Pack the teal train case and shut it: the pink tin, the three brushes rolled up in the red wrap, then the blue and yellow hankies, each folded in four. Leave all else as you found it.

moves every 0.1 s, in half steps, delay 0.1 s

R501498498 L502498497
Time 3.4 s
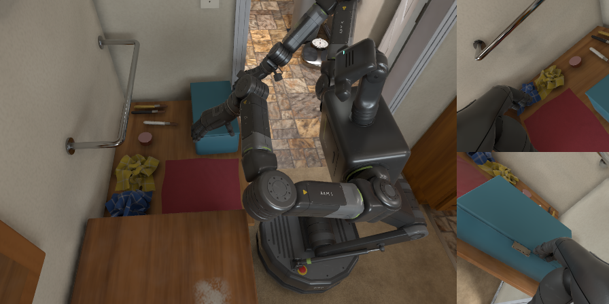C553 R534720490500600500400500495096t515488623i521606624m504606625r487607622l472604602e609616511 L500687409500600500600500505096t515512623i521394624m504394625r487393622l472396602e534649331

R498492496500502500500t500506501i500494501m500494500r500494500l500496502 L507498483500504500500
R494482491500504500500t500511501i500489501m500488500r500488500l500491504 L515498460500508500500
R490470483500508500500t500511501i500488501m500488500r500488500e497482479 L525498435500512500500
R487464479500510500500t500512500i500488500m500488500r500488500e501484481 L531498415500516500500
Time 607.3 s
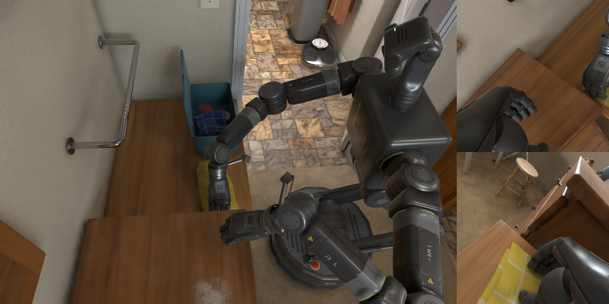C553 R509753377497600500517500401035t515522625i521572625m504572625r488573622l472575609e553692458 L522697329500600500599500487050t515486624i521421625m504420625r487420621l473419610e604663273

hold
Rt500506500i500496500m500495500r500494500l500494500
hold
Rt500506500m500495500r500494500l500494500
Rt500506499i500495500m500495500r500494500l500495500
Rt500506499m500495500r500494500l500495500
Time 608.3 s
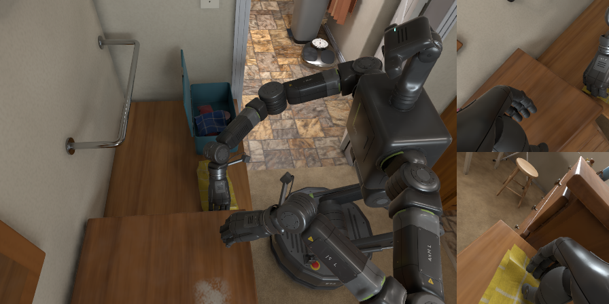C553 R509753377497600500517500401015t515532624i521563625m504561625r488559622l472562609e553692458 L522697329500600500599500488050t515486624i521421625m504420625r487420621l473419610e604663273

Rt500504500i500495500m500495500l500496500
Rt500504500i500495500m500495500r500495500l500496500
R501504506t500505500i500495500m500495500r500495500l500495500
Rt500505500i500495500m500495500r500495500l500495500
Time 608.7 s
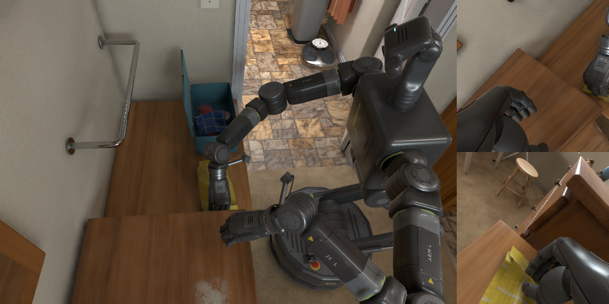C553 R509753377497600500517500401007t515534625i521557625m504555626r488553622l472557609e553692458 L522697329500600500599500487050t515486624i521421625m504420625r487420621l473419610e604663273

Rt500506500i500495500m500494500r500495500l501495500
Rt500507500i500495500m500494500l501495500
Rt500505499i500495499m500494499
R502506504t500503499i500493499m500498499l500497500
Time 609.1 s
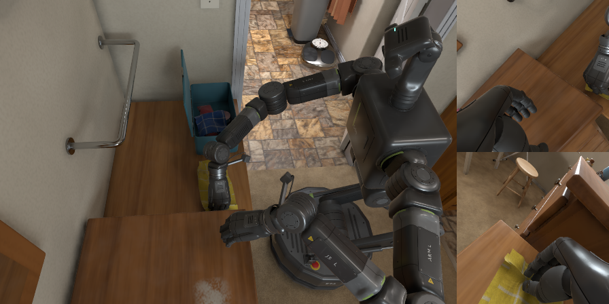C553 R509752377497600500517501401001t515536626i521553626m504551627r488547622l473551609e553692458 L522697329500600500599500487050t515486624i521421625m504420625r487420621l473419610e604663273

R502506504t501515495m500495497
Rt502525491i499489495m501493496
Rt504532486i498486493m501491495
R502504504
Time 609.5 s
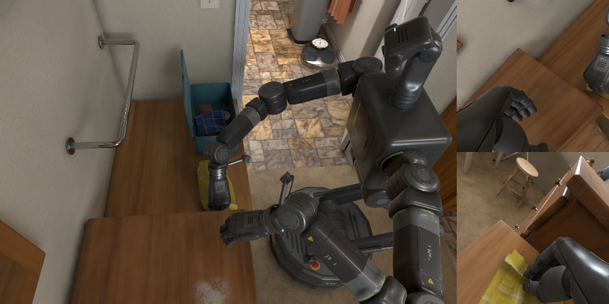C553 R509752377497600500517501401000t515537625i522551626m504550626r488547622l472549609e553692458 L522697329500600500599500487050t515486624i521421625m504420625r487420621l473419610e604663273

hold
Rt504530487
hold
hold
hold
hold
hold
R503506502
hold
R503504502
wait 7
R502496501
R503494502
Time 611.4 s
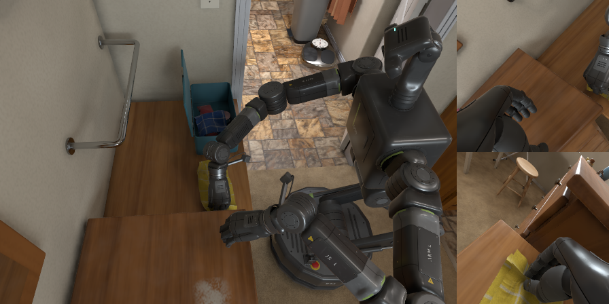C553 R509752377497600500517501401000t514538625i519553626m504551626r488547622l472549609e553692458 L522697329500600500599500487050t515486624i521421625m504420625r487420621l473419610e604663273

R503490502
R502484504
R501472506
R501464506
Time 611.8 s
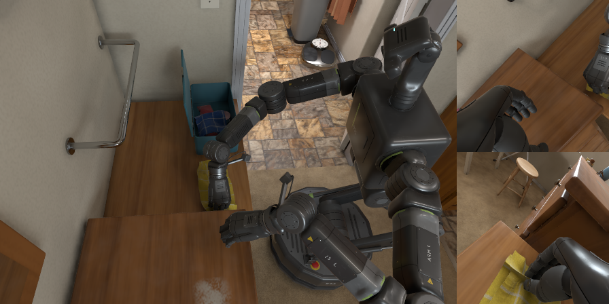C553 R509751377497600501517501401000t514539625i519553626m504552626r488547622l472549609e552691459 L522697329500600500599500487050t515486624i521421625m504420625r487420621l473419610e604663273

R499454509501500498500
R499448512502500497500
R498448513504500498500
R498448513504498498500r500497498
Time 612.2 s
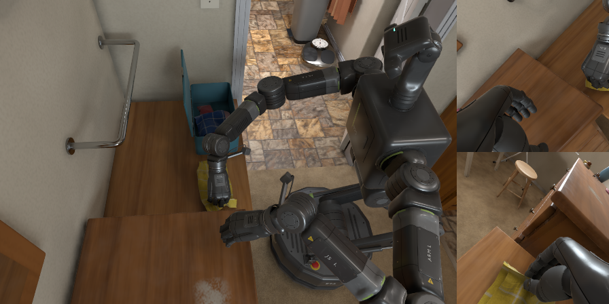C553 R509742379498600501517501401000t514539625i519553626m504552626r488547622l472549609e551687461 L522697329500600500599500487050t515486624i521421625m504420625r487420621l473419610e604663273

R499456512
R499464509501500498500
R501480506
hold
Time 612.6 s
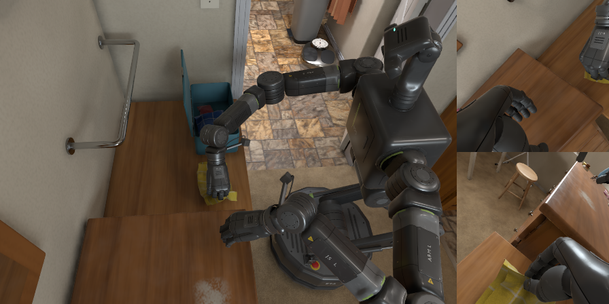C553 R508734381499600503517503402000t514539625i519553626m504552626r488544620l472549609e550682462 L522697329500600500599500487050t515486624i521421625m504420625r487420621l473419610e604663273

hold
hold
R499482509e497484505
R498464518
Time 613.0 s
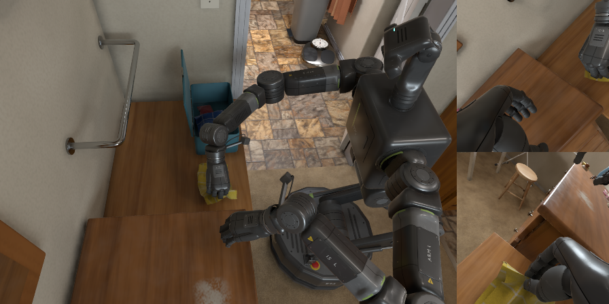C553 R508733381500600503517503402000t514539625i519553626m504552626r488544620l472549609e550682462 L522697329500600500599500487050t515486624i521421625m504420625r487420621l473419610e604663273

R494450527
R495446528
R491440530
R493436529
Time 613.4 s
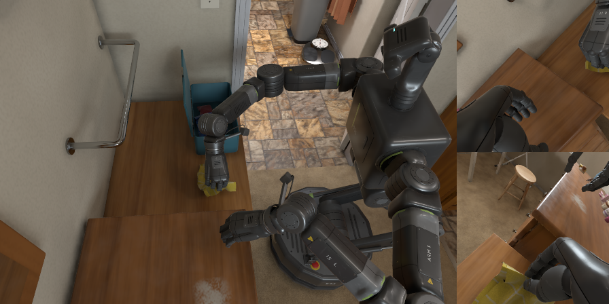C553 R507724386500600503517503402000t514539625i519553626m504552626r488544620l472549609e549677466 L522697329500600500599500487050t515486624i521421625m504420625r487420621l473419610e604663273

R493438532
R494442530
R494448530e499468512
R494452530
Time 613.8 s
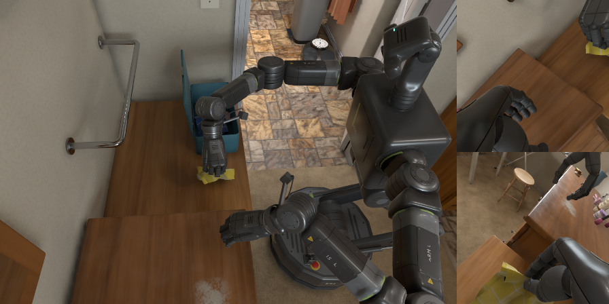C553 R505712391500600503517503402000t514539625i519553626m504551626r488544620l472549609e549671470 L522697329500600500599500487050t515486624i521421625m504420625r487420621l473419610e604663273

R495454528
R496456527
R495458528
R495458528502502501500
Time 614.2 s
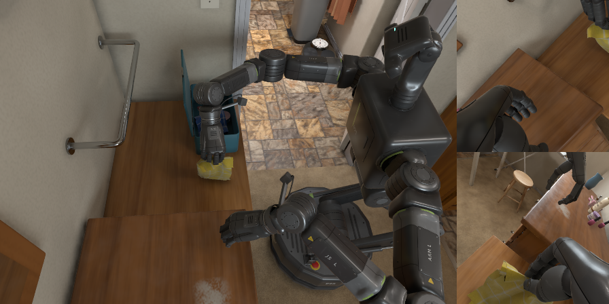C553 R503703397500600503517503402000t514539625i519553626m504552626r488544620l472549609e549666473 L522697329500600500599500487050t515486624i521421625m504420625r487420621l473419610e604663273

R496458527
R496458527
R495458528
R497458529
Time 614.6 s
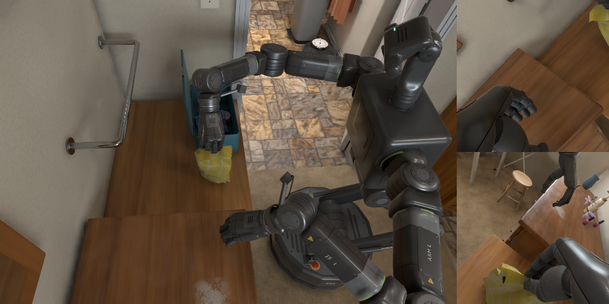C553 R502695402499600504516504401000t514539625i519553626m504551626r488544620l472549609e549662476 L522697329500600500599500487050t515486624i521421625m504420625r487420621l473419610e604663273

R497456529500502500500
R497454532
R498450535e505470511
R497448537e506468509
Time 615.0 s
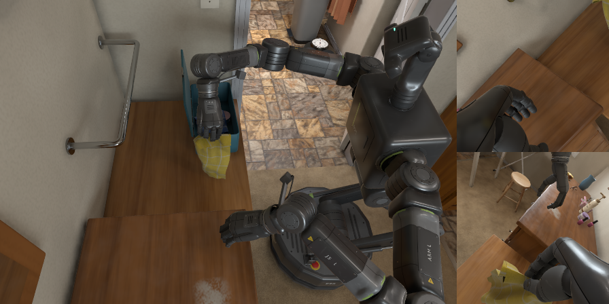C553 R501686408499600504515504401000t514539625i519553626m504552626r488544620l472549609e550658478 L522697329500600500599500487050t515486624i521421625m504420625r487420621l473419610e604663273

R497448537500502500500e506470509
R498450535
R499454533
R499458530
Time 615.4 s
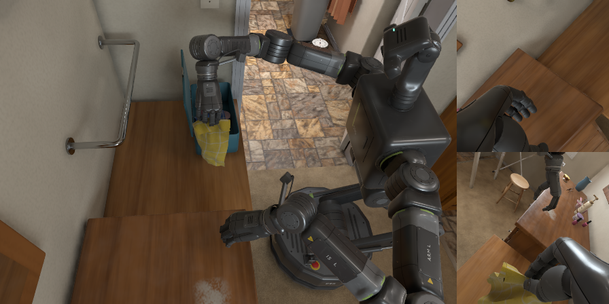C553 R500676415499600504515504401000t514539625i519553626m504551626r488544620l472549609e551652480 L522697329500600500599500487050t515486624i521421625m504420625r487420621l473419610e604663273

R499466526
R501474520
R502484511
hold
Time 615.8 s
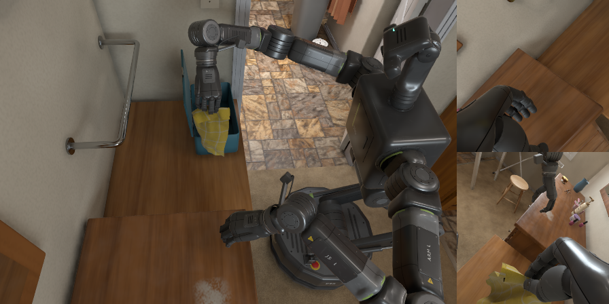C553 R499669420499600504515504401000t514539625i519553626m504551626r488544620l472549609e552648481 L522697329500600500599500487050t515486624i521421625m504420625r487420621l473419610e604663273

hold
R502498501
hold
hold
hold
